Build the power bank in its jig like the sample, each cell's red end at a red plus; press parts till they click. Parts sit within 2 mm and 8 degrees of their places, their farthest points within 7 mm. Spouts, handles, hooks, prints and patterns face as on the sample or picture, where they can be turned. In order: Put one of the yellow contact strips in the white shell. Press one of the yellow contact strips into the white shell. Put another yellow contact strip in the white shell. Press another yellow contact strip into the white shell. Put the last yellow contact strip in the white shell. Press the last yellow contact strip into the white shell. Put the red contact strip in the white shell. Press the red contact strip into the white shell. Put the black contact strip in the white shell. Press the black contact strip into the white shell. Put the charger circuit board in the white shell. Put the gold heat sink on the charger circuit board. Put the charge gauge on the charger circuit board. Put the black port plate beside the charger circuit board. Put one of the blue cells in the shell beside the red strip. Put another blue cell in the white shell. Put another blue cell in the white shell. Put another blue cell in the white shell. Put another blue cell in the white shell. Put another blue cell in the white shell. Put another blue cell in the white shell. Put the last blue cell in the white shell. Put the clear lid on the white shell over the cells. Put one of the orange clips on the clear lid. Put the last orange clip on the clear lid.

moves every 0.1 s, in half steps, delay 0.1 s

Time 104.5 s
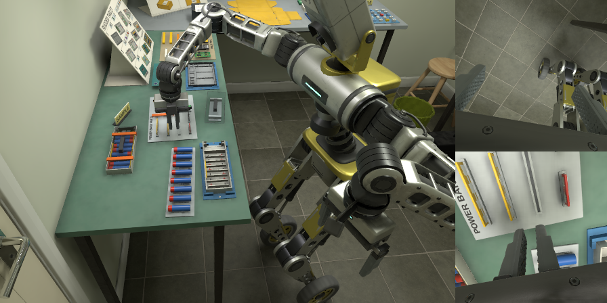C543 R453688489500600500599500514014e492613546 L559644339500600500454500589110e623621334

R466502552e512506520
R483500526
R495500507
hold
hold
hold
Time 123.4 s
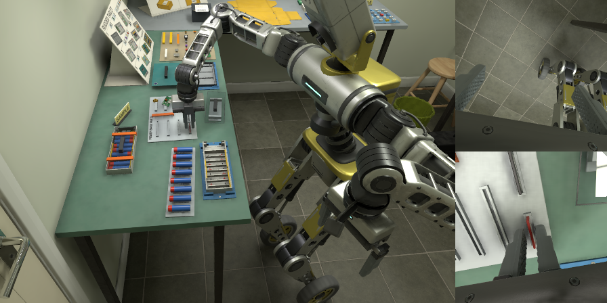C543 R469695494500600500599500514014e499617556 L559644339500600500454500589110e623621334

hold
hold
hold
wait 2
R500490500
R500476498
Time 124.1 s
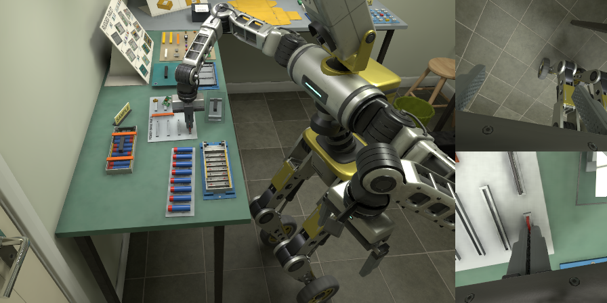C543 R469695494500600500599500514002e499617556 L559644339500600500454500589110e623621334

R500456496
R504444486
R516454450
R527474413500502500500
R531492391
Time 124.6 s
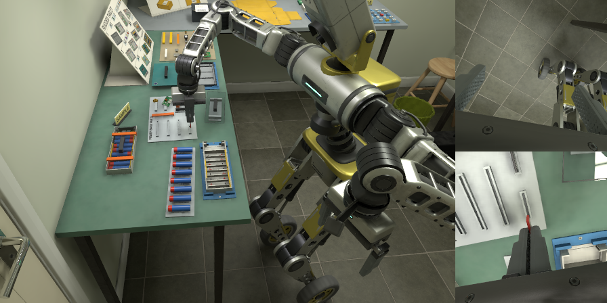C543 R471684486500600500599500514002e498614554 L559644339500600500454500589110e623621334

R534500385e447476401
R534502383500502500500e453478390
R532502383e463484391
R532502383498502500500
R534502385
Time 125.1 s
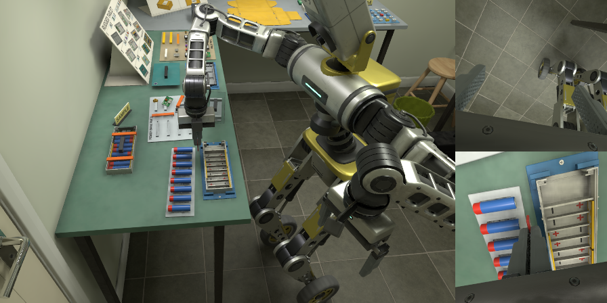C543 R480684454500600501599500512002e484608526 L559644339500600500454500589110e623621334

R534506385
R533512389498502500500
R527516409
R518516436
R508510467
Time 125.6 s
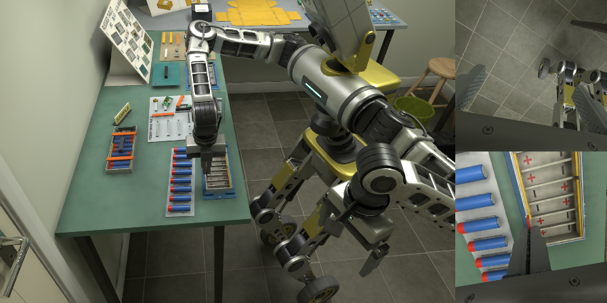C543 R489687425500600500599500511002e482611494 L559644339500600500454500589110e623621334

hold
R500500500
hold
R500502502
R500508502e500498498
R500516502e501500494
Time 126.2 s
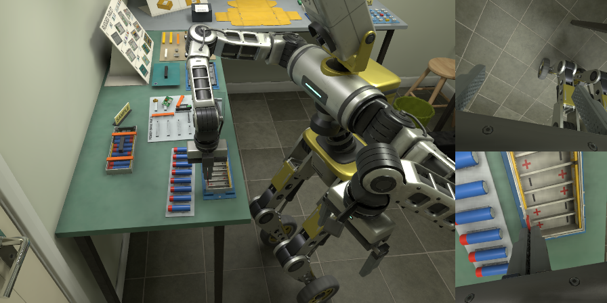C543 R489688424500600500599500511002e482611492 L559644339500600500454500589110e623621334

R500518500
R500516500
R498512498
R496510498
R498508498
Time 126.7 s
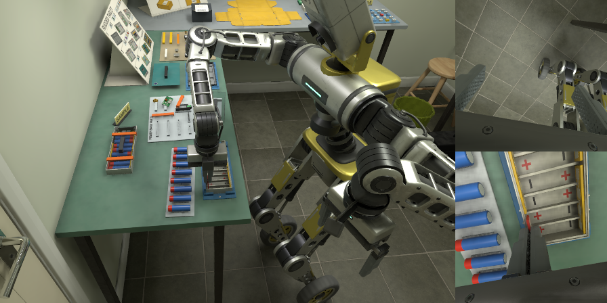C543 R489692423500600500599500511002e482613491 L559644339500600500454500589110e623621334

R500506500
R500506500
hold
hold
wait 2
R500502500500500500512
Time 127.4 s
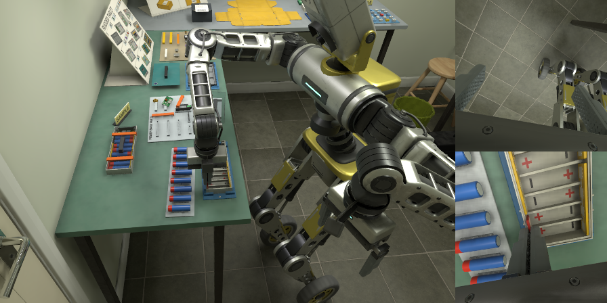C543 R489693423500600500599500511002e482614491 L559644339500600500454500589110e623621334

hold
hold
hold
R498496500
R494490499
R490488499
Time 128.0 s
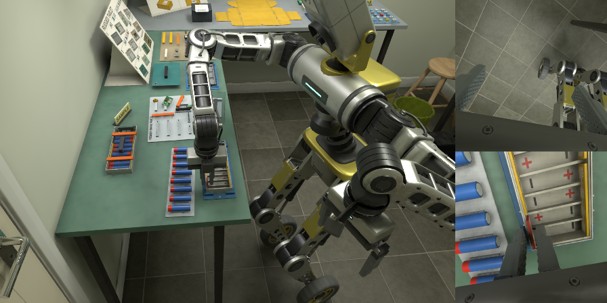C543 R488693423500600500599500511014e482613491 L559644339500600500454500589110e623621334

R490496499
R492504499
R496512500
R500516500
R500520500
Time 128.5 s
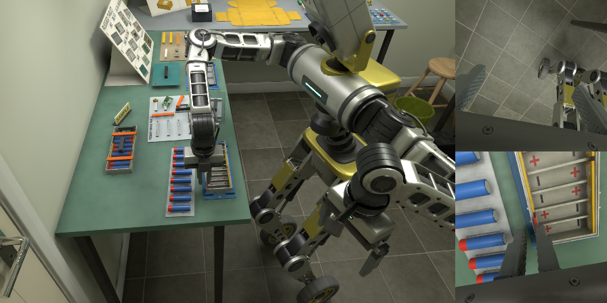C543 R487693423500600500599500511014e482614491 L559644339500600500454500589110e623621334

R500522500
R500524500
R500524500
R500524502
hold
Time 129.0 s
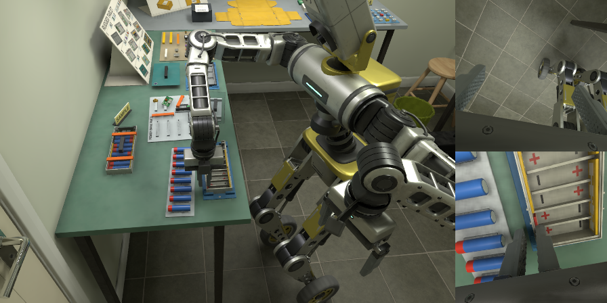C543 R487694422500600499599500511014e482615491 L559644339500600500454500589110e623621334

hold
R500508504
R499492506
R498468514
R494452530
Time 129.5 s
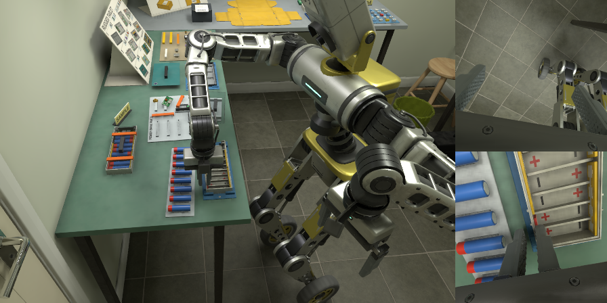C543 R486691424500600500599500511014e482613493 L559644339500600500454500589110e623621334

R484468569
R474490604
R472502619500498500500
R473504622e512494616
R473502622
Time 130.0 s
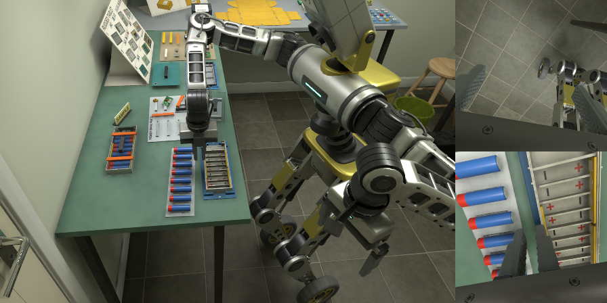C543 R481688447500600499599500512014e481611513 L559644339500600500454500589110e623621334

R471502621
R471502621
R471504621502498500500
R472502619
R472502619e566518592
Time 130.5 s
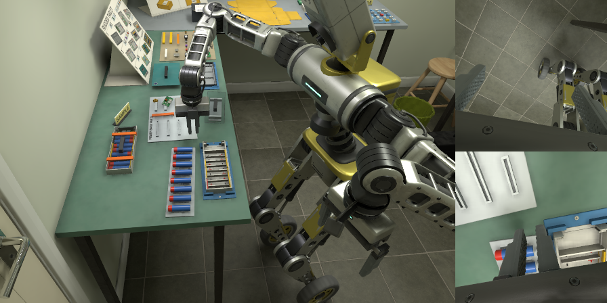C543 R473688481500600499599500513014e492613545 L559644339500600500454500589110e623621334

R472504619e567520579
R473502612
R480502586502498500500
R487500557
R493500527
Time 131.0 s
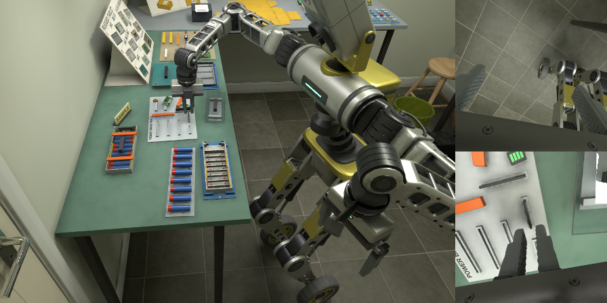C543 R467689509500600500599500514014e509620565 L559644339500600500454500589110e623621334

hold
hold
R500500500
R500504500
R500518500
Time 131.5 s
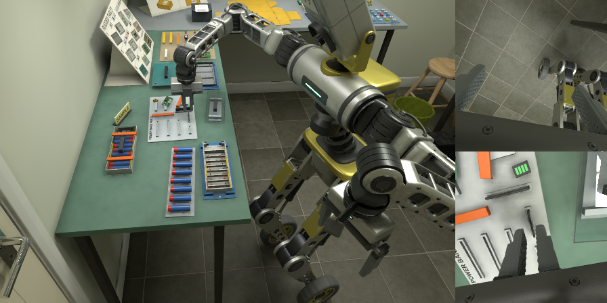C543 R467689511500600500599500514014e511621567 L559644339500600500454500589110e623621334

R500532500
R500530500
R500524500
hold
R500504500
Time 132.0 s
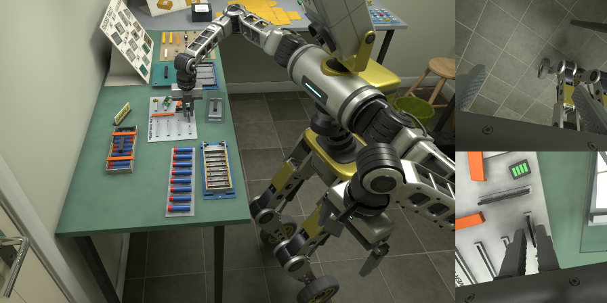C543 R467695511500600500599500514014e510621566 L559644339500600500454500589110e623621334

hold
R502500500500498500486
hold
R500500500
hold
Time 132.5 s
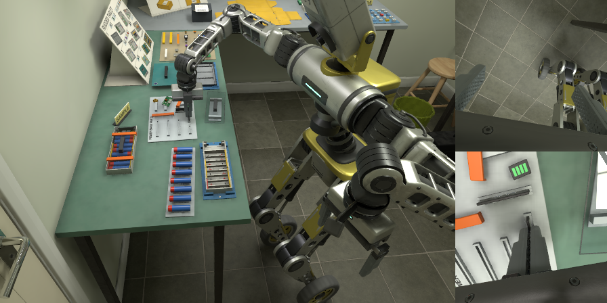C543 R467695511500600500599500515002e510621566 L559644339500600500454500589110e623621334

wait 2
R500490500
R500476500
R500456496
R504444486
R518456452500502498500
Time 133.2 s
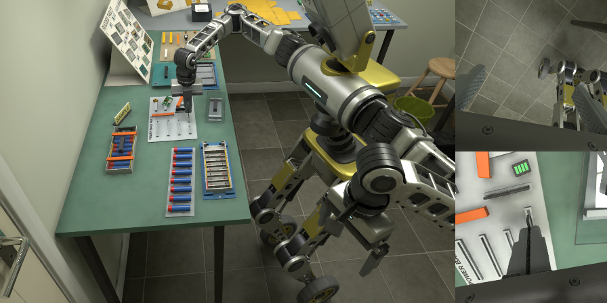C543 R467688511499600500599501515002e511621567 L559644339500600500454500589110e623621334

R528474417
R535490395500502500500
R540500388
R542502388498502500500
R540504388
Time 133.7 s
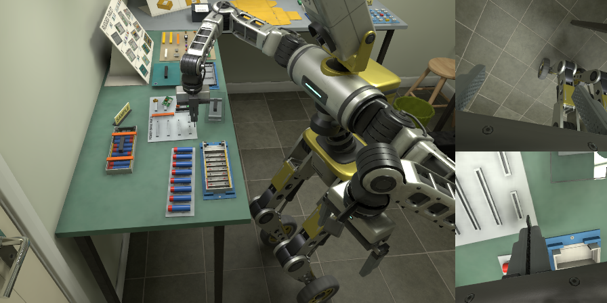C543 R475684486500600501599500513002e499615555 L559644339500600500454500589110e623621334

R538508388500502500500e443478403
R537512392e450484393
R531514413498502500500e466496413
R521516438e479506437
R510510469e491502471
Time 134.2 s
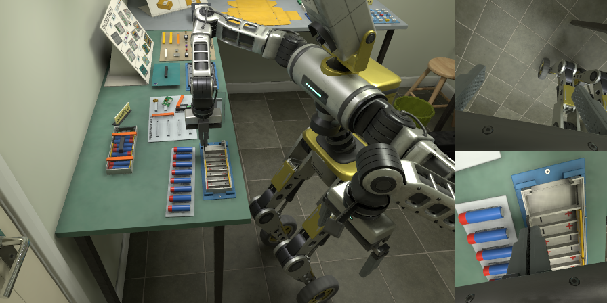C543 R485686458500600500599500511002e484611529 L559644339500600500454500589110e623621334

R503504490
hold
hold
R500508502
R500516502
R500518502
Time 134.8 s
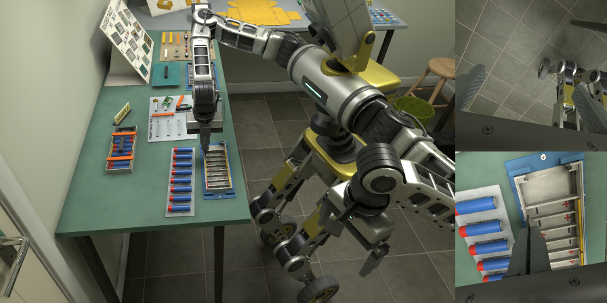C543 R486689456500600500599500511002e483612525 L559644339500600500454500589110e623621334

R498516502
R498514502
R498510502
R498508502
R498506502
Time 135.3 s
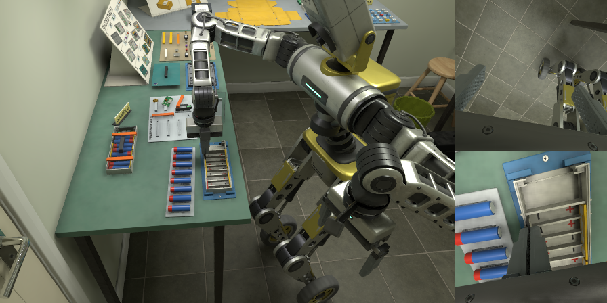C543 R485692456500600500599500511002e483614525 L559644339500600500454500589110e623621334

R500504500
R500504500
hold
hold
hold
